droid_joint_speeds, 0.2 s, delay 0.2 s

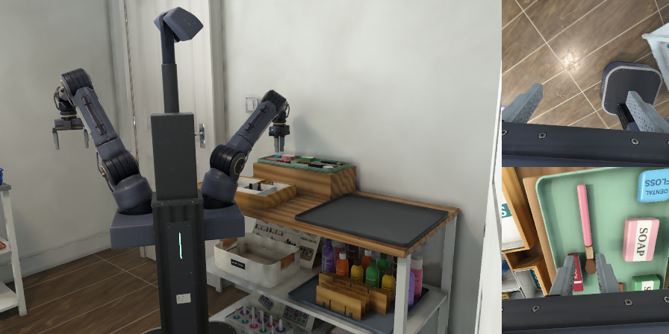R joints 42 37 28 55 -35 85 -55, 505 -524 189, -1 1 -100, 58 -81 -1, 26. L joints 19 9 -3 83 -18 82 -20, 400 436 275, 0 0 -100, 0 -100 0, 110. Torso joints 484. Base. Camera -1534 2 552, 96 -18 -21, -19 -98 -2

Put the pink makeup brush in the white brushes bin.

[0.00, 0.00, 0.00, 0.00, 0.00, 0.00, 0.00, 0.76, 0.00, 0.00, 0.00, 0.00, 0.00, 0.00, 0.00, 0.00, 0.000, 0.000, 0.000, 0.00]
